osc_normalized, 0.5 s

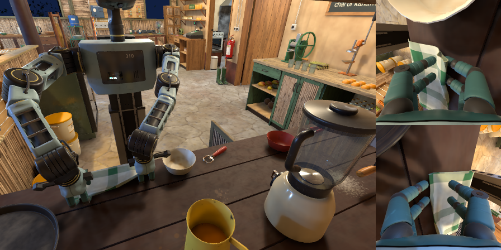R 509 -209 886, -42 0 -91, -91 0 42, 36, tips 19 -26 131, 19 26 131, -19 27 131, -19 -27 131. L 490 1 884, -42 0 -91, 91 0 -42, 11, tips 19 16 128, 19 -12 127, -19 -12 127, -19 11 127. Camera 1038 -49 1400, -80 33 -50, 37 93 2

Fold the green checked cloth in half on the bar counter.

[0.082, 0.004, 0.119, 0.001, -0.120, 0.001, 0.35, 0.000, 0.000, 0.000, 0.000, 0.000, 0.000, 0.000, 0.000, 0.000, 0.000, 0.000, 0.000, 0.099, 0.005, 0.130, 0.005, -0.207, -0.002, 0.37, 0.000, 0.079, 0.028, 0.000, -0.108, 0.036, 0.000, -0.108, 0.036, 0.000, 0.117, 0.037]
